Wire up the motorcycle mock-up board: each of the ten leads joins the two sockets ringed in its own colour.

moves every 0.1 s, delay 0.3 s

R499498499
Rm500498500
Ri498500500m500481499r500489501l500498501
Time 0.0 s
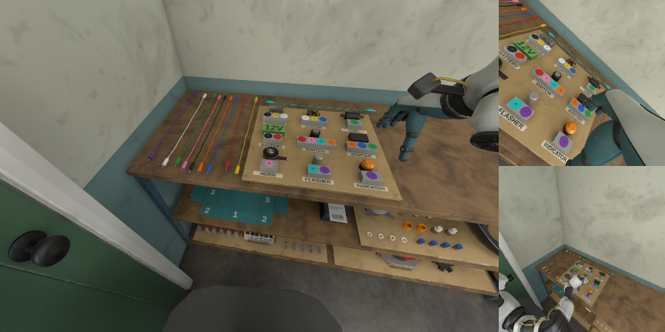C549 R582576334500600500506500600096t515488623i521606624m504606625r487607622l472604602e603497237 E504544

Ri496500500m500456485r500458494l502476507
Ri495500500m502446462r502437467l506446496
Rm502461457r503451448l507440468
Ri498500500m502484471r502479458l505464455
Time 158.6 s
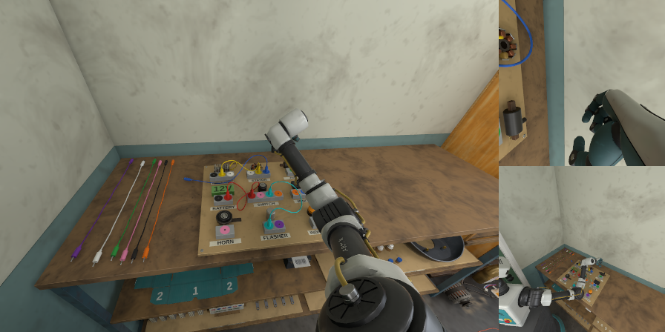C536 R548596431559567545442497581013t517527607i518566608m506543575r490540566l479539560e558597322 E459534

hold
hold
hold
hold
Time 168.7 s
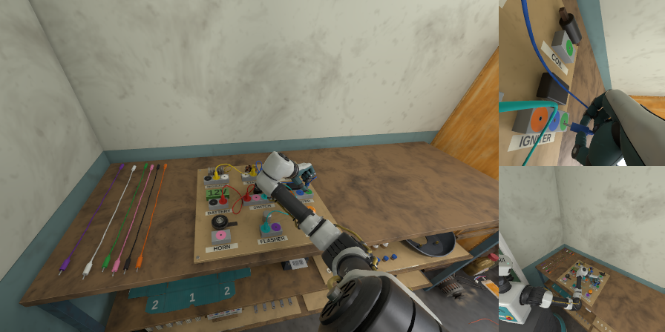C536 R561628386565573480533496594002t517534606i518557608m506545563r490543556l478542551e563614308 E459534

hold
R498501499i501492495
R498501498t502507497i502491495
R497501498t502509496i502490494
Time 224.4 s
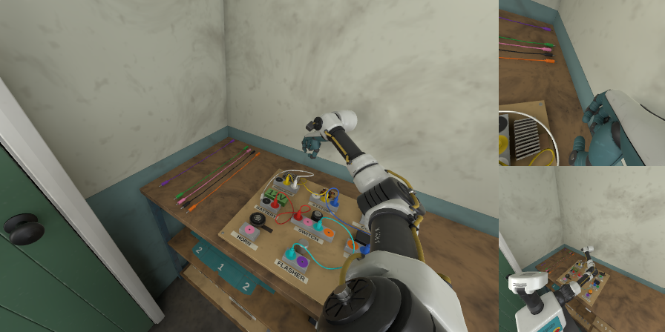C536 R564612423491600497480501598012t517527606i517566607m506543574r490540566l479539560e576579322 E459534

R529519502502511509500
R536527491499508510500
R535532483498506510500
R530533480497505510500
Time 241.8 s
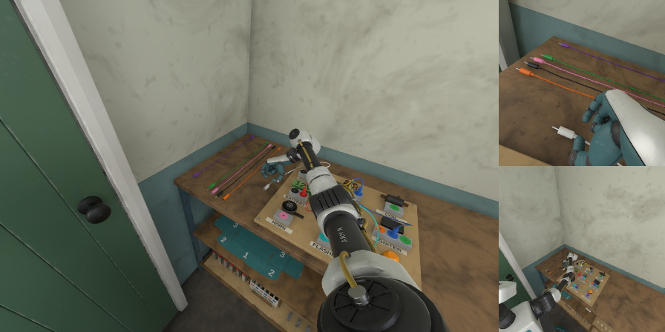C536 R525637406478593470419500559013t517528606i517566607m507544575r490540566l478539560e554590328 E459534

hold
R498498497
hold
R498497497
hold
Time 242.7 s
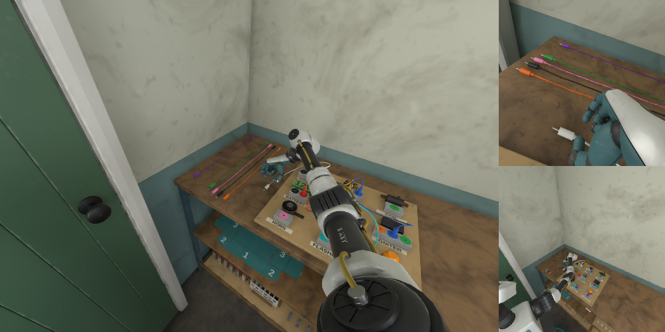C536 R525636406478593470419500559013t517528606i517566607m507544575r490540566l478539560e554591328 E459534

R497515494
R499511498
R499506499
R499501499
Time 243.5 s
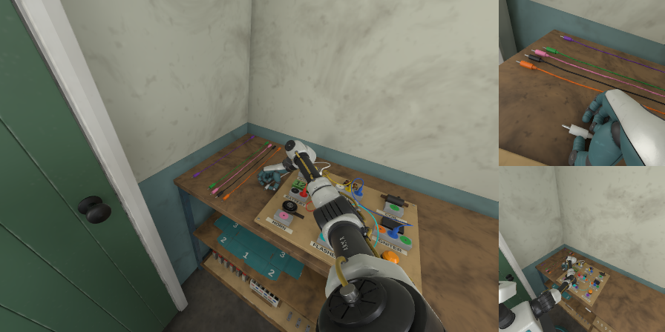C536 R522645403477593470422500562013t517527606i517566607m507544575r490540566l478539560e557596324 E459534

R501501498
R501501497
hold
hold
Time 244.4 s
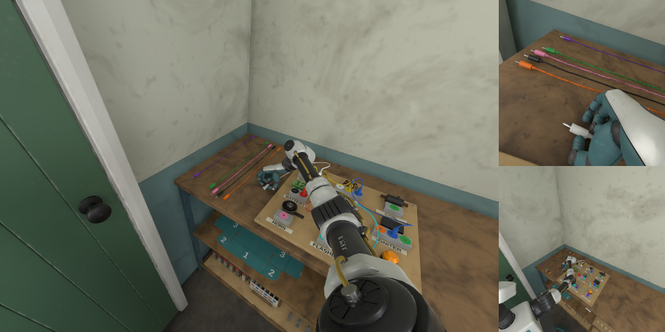C536 R522645404477593471422500562010t518529606i518565608m507544575r490540566l478539560e556596325 E459534

Rt499498500i501495500
Rt499496500i500495500
Rt499499500i500501500
Rt500506498i500497498m500500498r500500498l501500499
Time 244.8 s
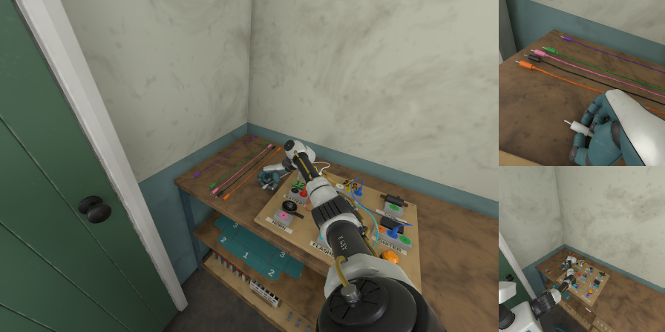C536 R522645404477593471422500562004t518532606i518559608m507544575r490540566l478539560e556596325 E459534

Rt501511496i502493496m500500497r500500497l501500497
Rt501513494i502489494m500500497r500500497
Rt501511495m500500497r500500497l501500497
R500497498t501512495i502488494m500500497r500500497
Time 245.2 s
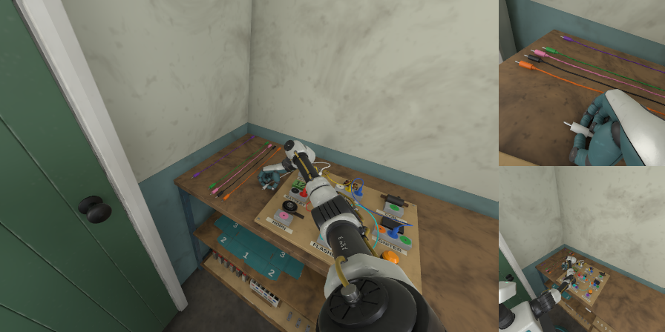C536 R522645404477593471422500562002t518533605i519557607m507544573r490540565l479539559e556596325 E459534

R500491498m500500497r500500497l500500498
R500482498t501510496i502489495m500500497r500500497l500500498
R500471497t501506497i499493497m500500497r500500497l500500498
R506464500500503498500t502504497i498495497m500500497r500501497l500501498
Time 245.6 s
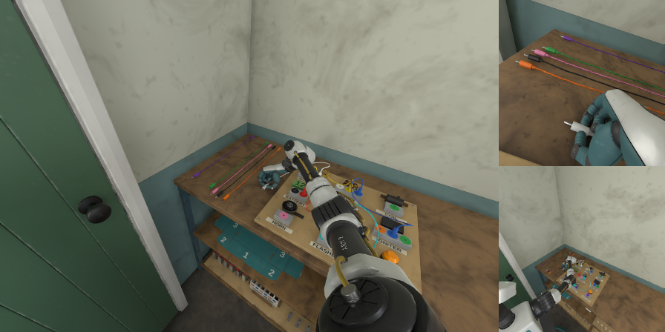C536 R522645404477593470422500562000t518535605i520556607m507544569r490540561l479540555e557596325 E459534

R517459507500508492500m500500497l500501498
R525458511500512488500t501505498m500500497
R528462509500513487500t500504498m500501498r499501499l500501499
R529469507500514487500
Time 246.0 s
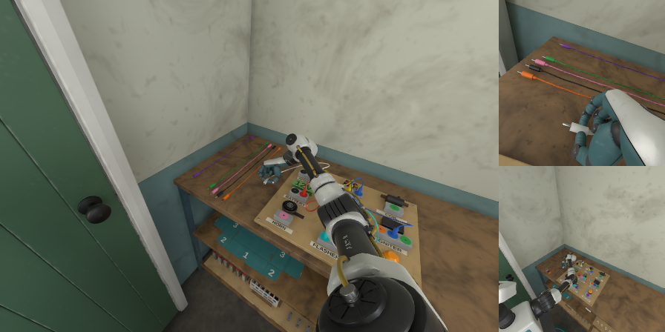C536 R524633404479593471424502564001t518534606i519557608m507544565r491540558l479540553e561592325 E459534

R530474505500514487500
R531479503500514487500t501505498r500502499
R531483502500514487500
R532486501500514488500
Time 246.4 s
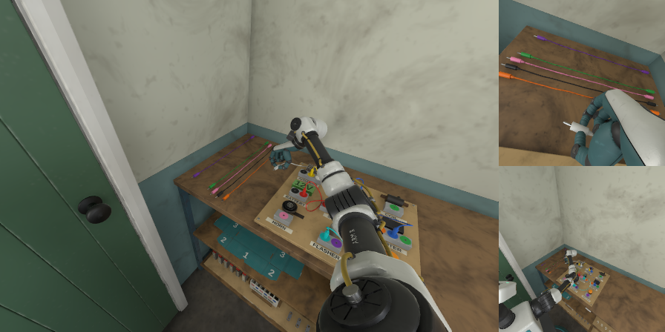C536 R538618409493596474442517580002t518534606i519557608m507545563r490541557l478541551e564587326 E459534

R531489500501514488500
R531491498501514487500
R531493497501514487500
R531494496501515487500
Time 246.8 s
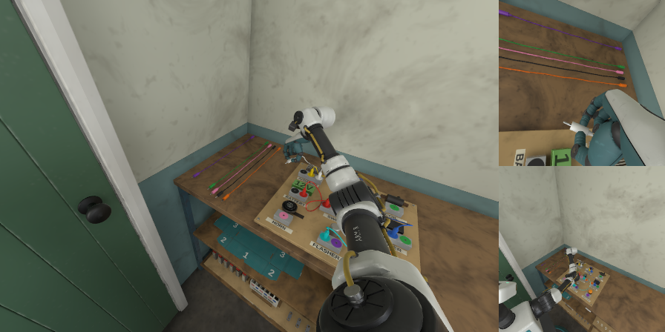C536 R550613411503597474461525589002t518534606i519557608m507545563r490543556l478541551e566584326 E459534

R531495495501515488500
R530495495501514488500
R530496494501514488500
R529497492501514487500
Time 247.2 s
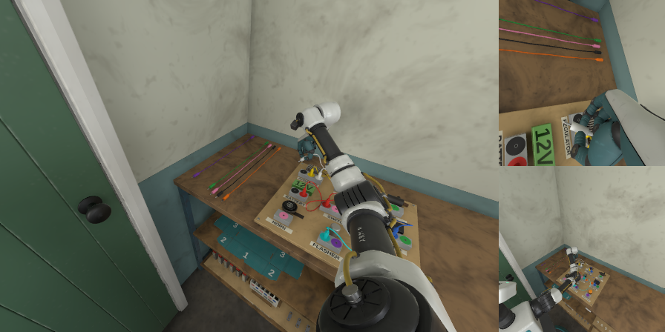C536 R564611410516595474486529595002t518534606i519557608m507545563r490543556l478541551e569584325 E459534

R529497491501514487500l500500499
R528497491501514487500
R527499491502514487500
R525501490502514487500
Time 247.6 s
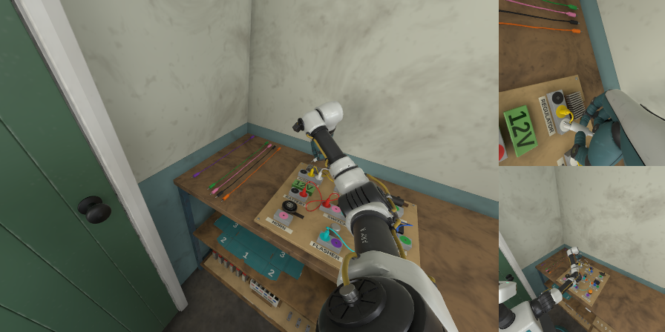C536 R577610408526592470511527595002t518534606i519557608m507545563r490543556l478541551e571584323 E459534

R525501489502514487500
R523502488502514487500
R522505487502514487500
R520507486502513487500
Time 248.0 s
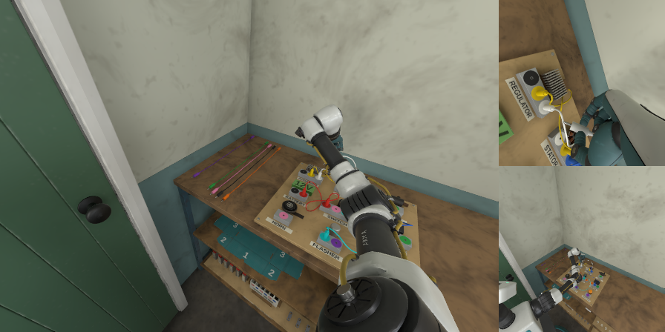C536 R589610405536587466536521591002t518534606i519557608m507545563r490543556l478541551e571586322 E459534

R519509485502513487500
R518511485502513487500
R517512484502513486500
R513515487502510489500
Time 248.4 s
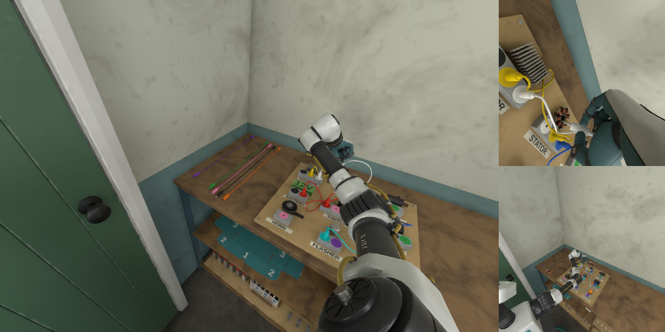C536 R599613400545580460556509582002t518534606i519557608m507545563r490543556l478541551e572590320 E459534

R506522492501505494500
R501522497
R500518498
R500509498
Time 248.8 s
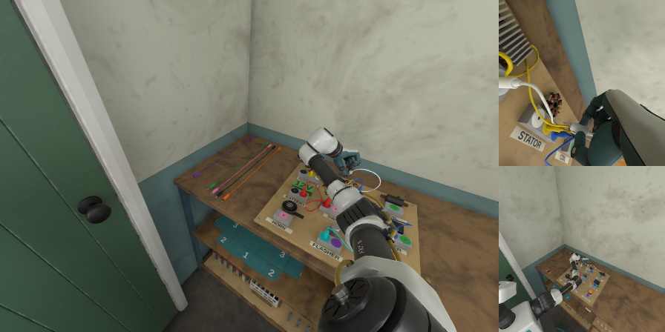C536 R605619395551573455570496572002t518534606i519557608m507545563r490543556l478541551e570595319 E459534

hold
hold
hold
hold
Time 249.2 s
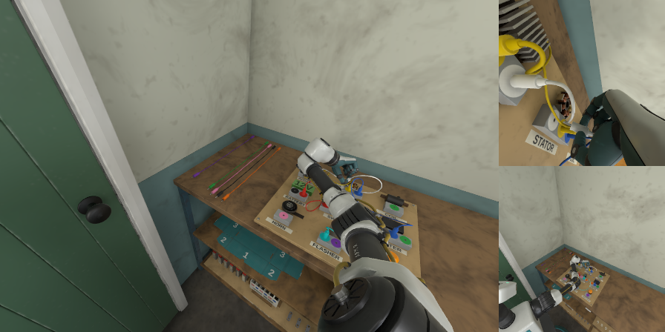C536 R606626395551573454570496572002t518534606i519557608m507545563r490543556l478541551e568597318 E459534

hold
R499498499
hold
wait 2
R495498493
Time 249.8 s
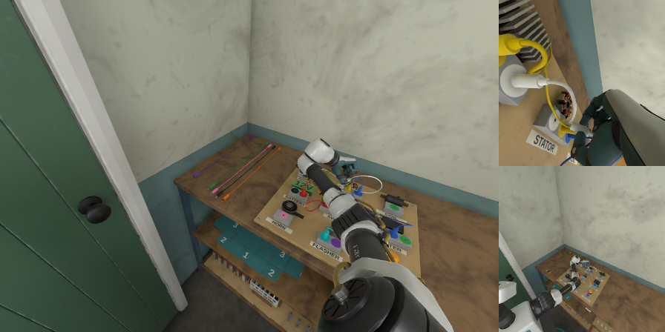C536 R605626395551573454570496572002t518534606i519557608m507545563r490543556l478541551e568597318 E459534

R491500489
R493503491
R497506496
R499505498500500501500
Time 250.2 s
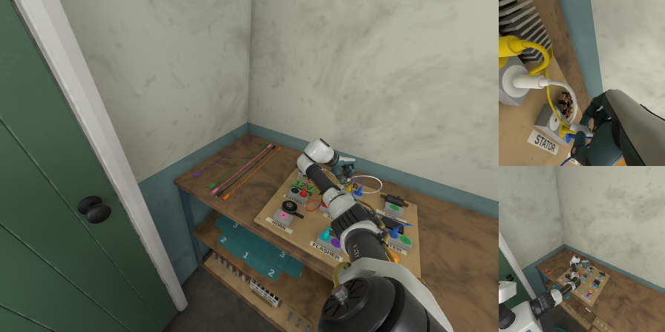C536 R604627393551573455570496572002t518534606i519557608m507545563r490543556l478541551e570598317 E459534

R500502499
R503499502
R505499505
R506498507
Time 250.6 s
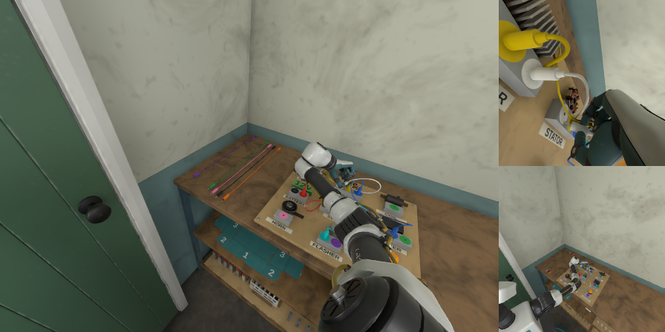C536 R603629392551573455570496572002t518534606i519557608m507545563r490543556l478541551e570599316 E459534

R506498507
R507498507
R507498507
R507498506
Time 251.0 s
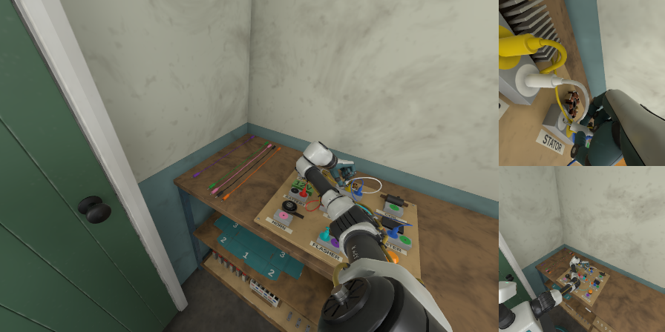C536 R606629396550573454570497572002t518534606i519557608m507545563r490543556l478541551e565598319 E459534

R506498506
R507497506
R506496506
R503492503
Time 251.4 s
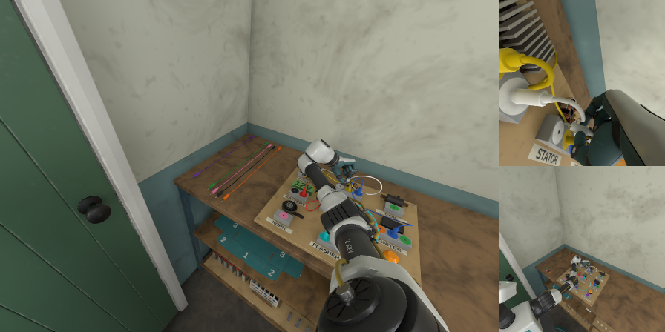C536 R608629399550573454570497572002t518534606i519557608m507545563r490543556l478541551e560596323 E459534

R500488498
R495486491
R491488484
R489495482
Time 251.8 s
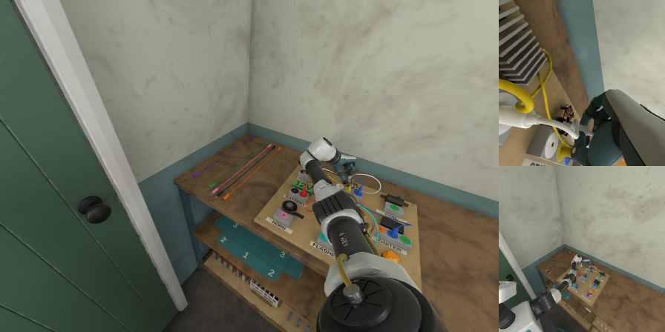C536 R610627402551573454570496572002t518534606i519557608m507545563r490543556l478541551e557593326 E459534

R489502482t502506497i501493496
R493503488t502508496i501492495
Rt501505498i500495497
hold
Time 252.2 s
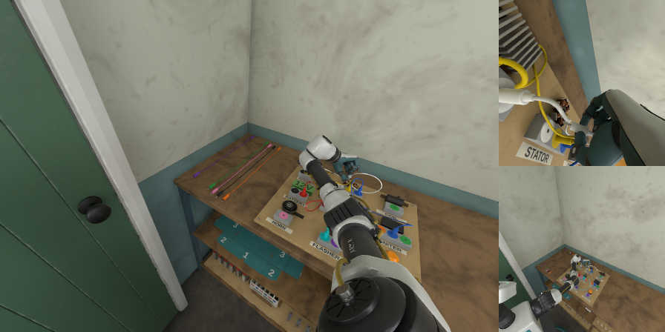C536 R607625397551573455569496572002t518534606i519557608m507545563r490543556l478541551e567597319 E459534

hold
Rt501505498
hold
R498498495500500499500
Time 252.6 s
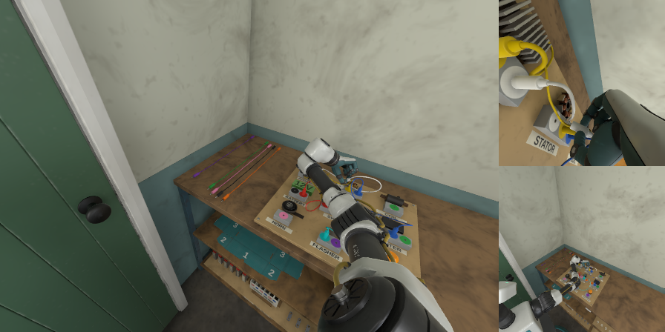C536 R605626395551573455570496572002t519534606i519557607m507545563r490543556l478541551e568597318 E459534

R494500490
R492502487500501500500
R495505491
R498507496
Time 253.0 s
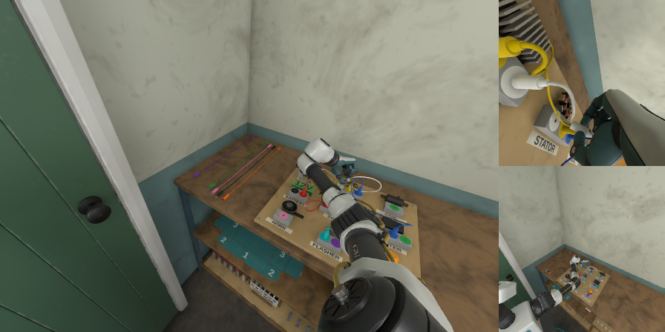C536 R605626394551573455570496572002t520534606i519557607m507545563r490543556l478541551e569598317 E459534

R499505499
R501501500
R504499503
R506498506
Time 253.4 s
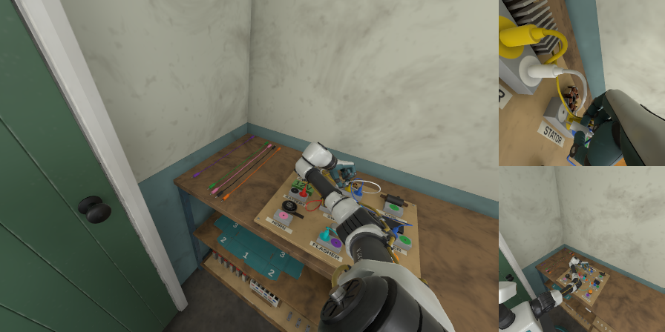C536 R603629392551573454570496571002t520534606i519557607m507545563r490543556l478541551e570599316 E459534

R507498507t499506497i501493497
R506498506
R506498506
R507498507
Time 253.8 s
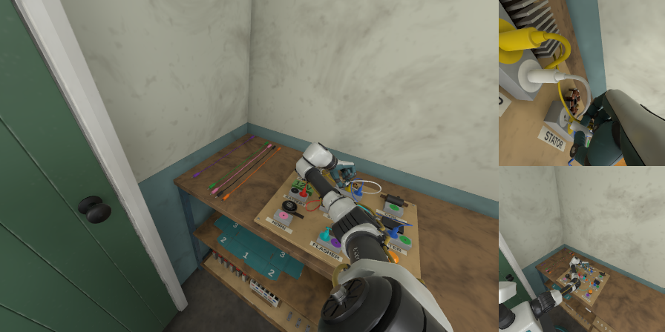C536 R605630394550573454570496571002t519534606i519557607m507545563r490543556l478541551e566599319 E459534

R507498507
R507498507
R507498506
R505496504
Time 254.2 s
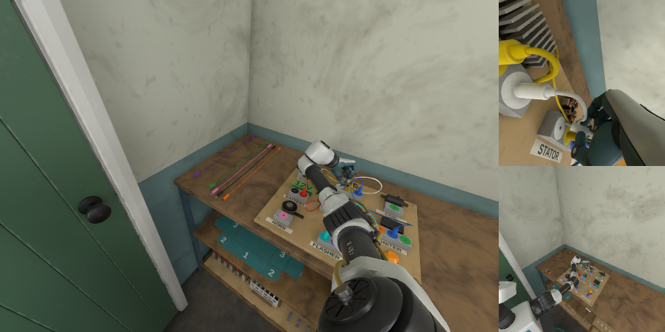C536 R608630398550573454570497571002t518534606i519556608m507545563r490543556l478541551e561597322 E459534

R502491501
R499487496
R494485489
R489489484
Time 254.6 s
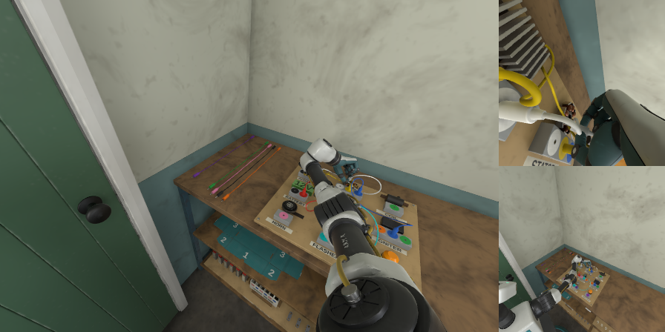C536 R611629401550573454570497571002t518534606i519556608m507545563r490543556l478541551e557594326 E459534

R487496483
R489501486500499500500t501508497i502492496
R494501492
Rt500506497i501494497
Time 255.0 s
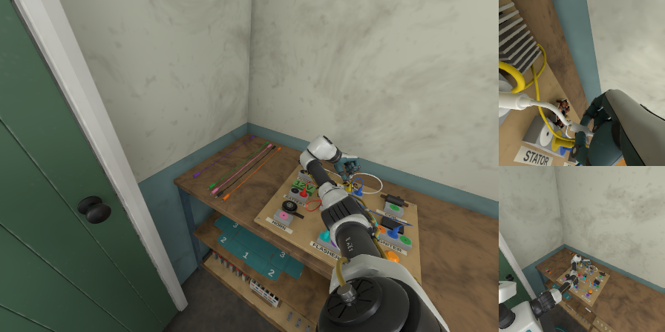C536 R607625397551573454570496571002t518534606i519556608m507545563r490543556l478541551e565597320 E459534

hold
Rt501506497
hold
hold
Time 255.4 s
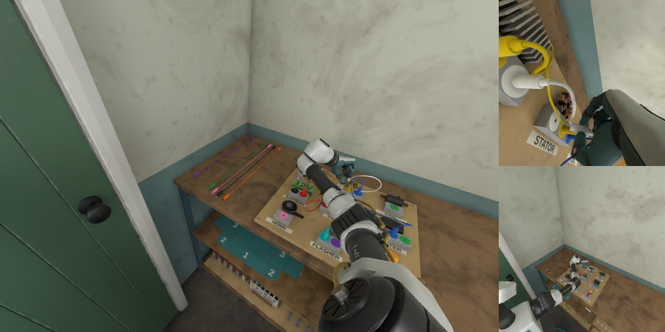C536 R605626395551573455569496572001t517534606i519556608m507545563r490543556l478541551e568597318 E459534

hold
R505499505500501500500
R508500511
R504504508t501507497i501493496
